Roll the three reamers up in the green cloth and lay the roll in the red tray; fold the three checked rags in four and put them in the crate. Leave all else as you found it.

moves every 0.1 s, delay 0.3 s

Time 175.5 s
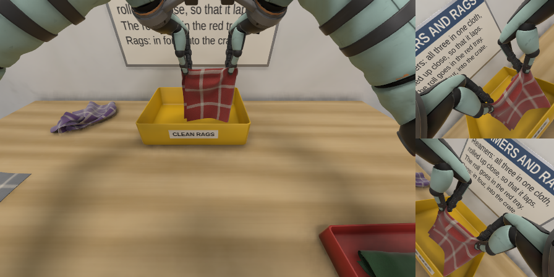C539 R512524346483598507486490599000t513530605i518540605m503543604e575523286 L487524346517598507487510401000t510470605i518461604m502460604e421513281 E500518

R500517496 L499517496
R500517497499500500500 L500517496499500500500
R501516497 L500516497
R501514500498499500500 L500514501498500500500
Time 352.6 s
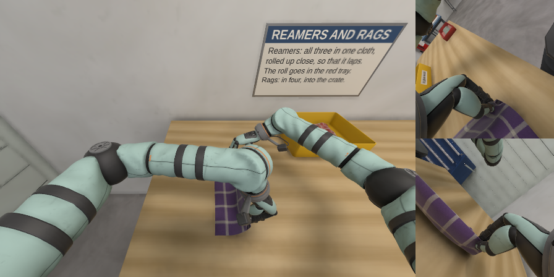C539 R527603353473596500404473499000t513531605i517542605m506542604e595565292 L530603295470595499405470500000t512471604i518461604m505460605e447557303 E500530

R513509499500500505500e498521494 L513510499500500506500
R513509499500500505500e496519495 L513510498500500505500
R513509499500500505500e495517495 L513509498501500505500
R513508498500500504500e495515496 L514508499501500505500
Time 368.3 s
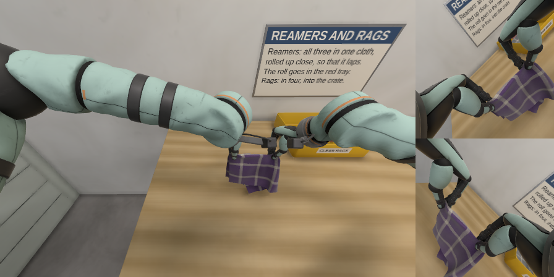C538 R545573327486599500485498599000t513530604i518541605m504544604e620546272 L518573327513599499487501401000t513470605i519459605m503457602e436512296 E500530

hold
hold
L499499499
hold
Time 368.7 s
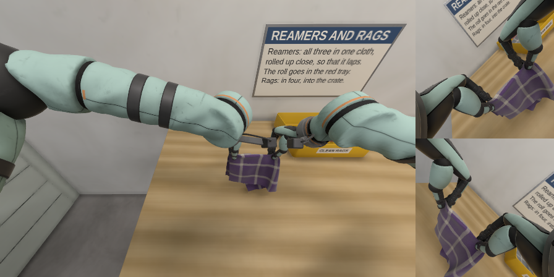C538 R545573327486599500485498599000t513530604i518541605m504544604e620546272 L518573327513599499487501401000t513470605i519459605m503457602e436512296 E500530

L498499499
hold
R499498499
hold
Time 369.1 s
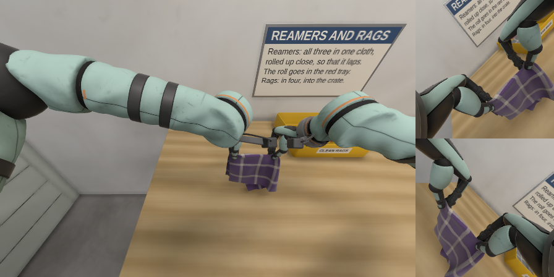C538 R545573327486599500485498599000t513530604i518541605m504544604e620546272 L518573327513599499487501401000t513470605i519459605m503457602e436512296 E500530

hold
hold
hold
hold
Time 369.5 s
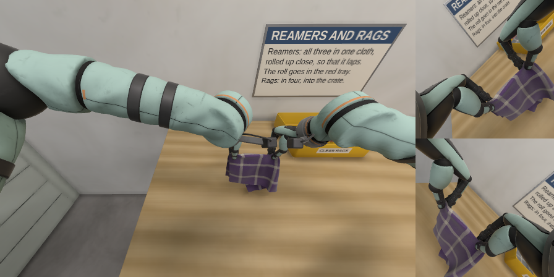C538 R545573327486599500485498599000t513530604i518541605m504544604e620546272 L518573327513599499487501401000t513470605i519459605m503457602e436512296 E500530

hold
hold
hold
L498499499500500499500
R499497499500500497500 L498501499500500496500
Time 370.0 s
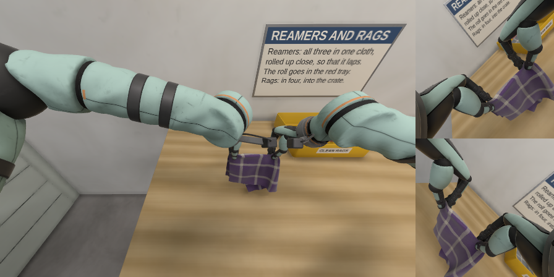C538 R545573327486599500485498599000t513530604i518541605m504544604e620546272 L518573327513599499487501401000t513470605i519459605m503457602e436512296 E500530

R498495500501500494500 L497503500500500494500
R497493500501500491500 L496504501500500491500
R496493500500500489500 L496505501500500488500
R496492501500500489500 L497506500500500487500
R497492501500500489500 L498506500501500487500
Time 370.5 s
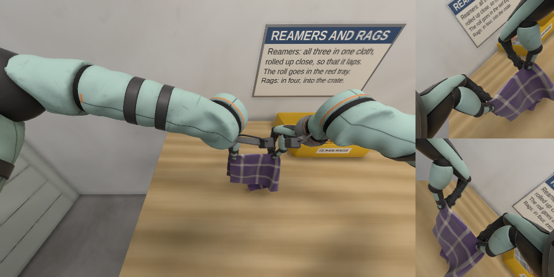C538 R545572327490600500486498599000t513530604i518541605m504544604e619545274 L518574327518598499487501401000t513470605i519459605m503457602e434514297 E500530

R498493500500500488500 L498505501501500487500
R497493500500500488500 L499506500500500487500
R496492501500500488500 L500506500500500487500
R496492501500500489500 L500506501500501487500
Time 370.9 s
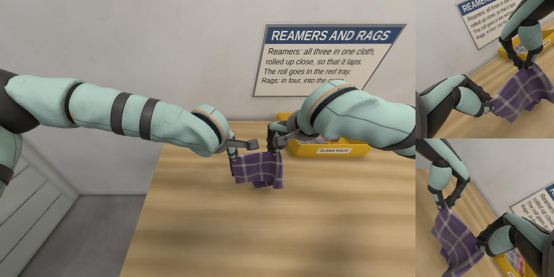C538 R545570328505600500486501599000t513530604i518541605m504544604e614541279 L518576327534594499488504401000t513470605i519459605m503457602e426521298 E500530

R497493500500500489500 L501506501500501487500
R497493500500500488500 L502506500500500487500
R497492500500500488500 L502505500500500487500
R497492500500500489500 L503505500500500487500
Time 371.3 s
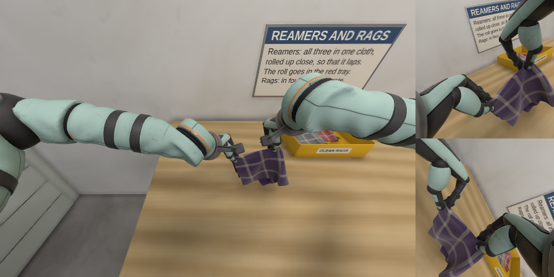C538 R544568329524597500486504599000t513530604i518541605m504544604e607535285 L519578328553585499488507401000t513470605i519459605m503457602e420530299 E500530

R497493500501500489500 L504505500500500487500
R498493500501499489500 L504505501500500487500e493529499
R498493500500500489500 L504505501500500487500e495530498
R497493501500500489500 L505504500501500487500e496533497
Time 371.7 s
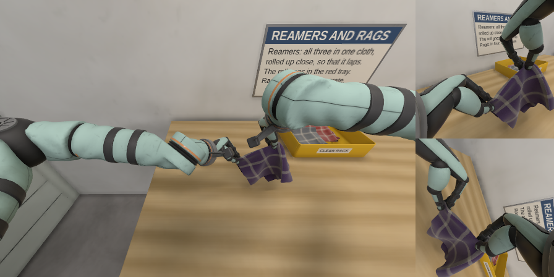C538 R543565329541591500487506599000t513530604i518541605m504544604e601529288 L521581329568573499490508401000t513470605i519459605m503457602e415542299 E500530

R497493501500500489500 L506504500501500486500e498534496
R497494500500500489500 L506504500500500487500e499535495
R498493500500500490500 L506503500500500488500e501533494
R498494499500500491500 L506502500500500489500
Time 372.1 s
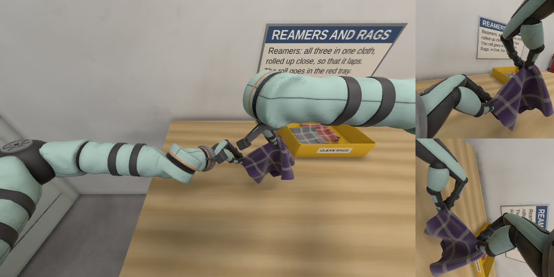C539 R543562330556583500488507599000t513530604i518541605m504544604e594523291 L524582330581559499491511401000t513470605i519459605m503457602e413554298 E500530

R498495499500500493500 L505502500500500491500
R499496499500500495500e492492500 L503501500500499494500e503523494
R500497499e495496500
Re500500500 L501500498500500499500
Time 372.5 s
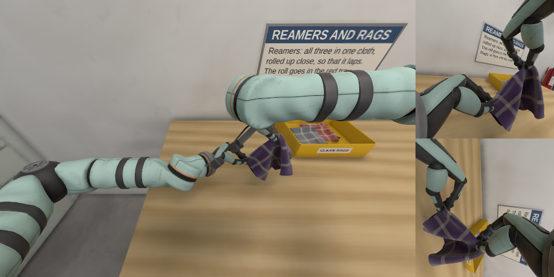C539 R543560330567574500490509599000t513530604i518541605m504544604e587518292 L527583330589545499493512401000t513470605i519459605m503458602e414567296 E500530

hold
L500500499
hold
hold
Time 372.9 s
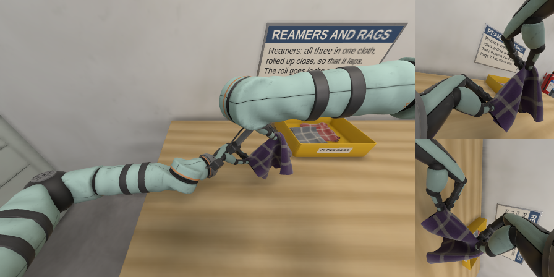C539 R542559330572570500490510599000t513530604i518541605m504544604e585515292 L528582330592538499494512401000t513470605i519459605m503458602e414572295 E500530

hold
hold
hold
hold
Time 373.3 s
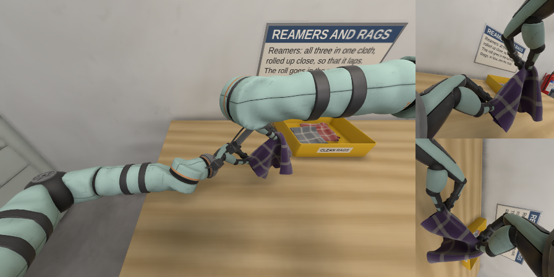C539 R542559330572570500490510599000t513530604i518541605m504544604e585514292 L528583330592538499494512401000t513470605i519459605m503458602e414572295 E500530

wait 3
R500498499500500503500 L497497499500500503500
R501498499500500507500 L494495500500500508500
R502498500500500510500 L492493500501500512500
R502498500500500512500 L491491500500500514500
R502498500500500513500 L491490500500500515500
R502498500500500514500 L491489499500500515500e502454504
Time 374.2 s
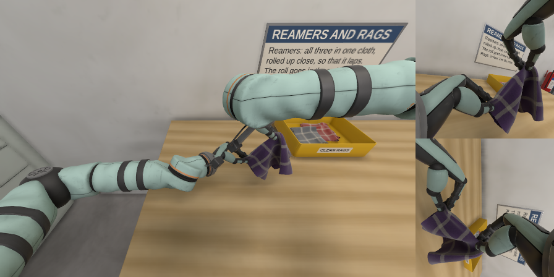C539 R542559330568573500490509599000t513530604i518541605m504544604e588516291 L527582331590543499494512401000t513470605i519459605m503458602e414568296 E500530

R502499500500499514500 L491489500500500515500
R502499500500499513500 L492488500500500516500
R502499500500500513500e515517496 L493487500500500516500
R502499500500500514500 L494487500500501516500
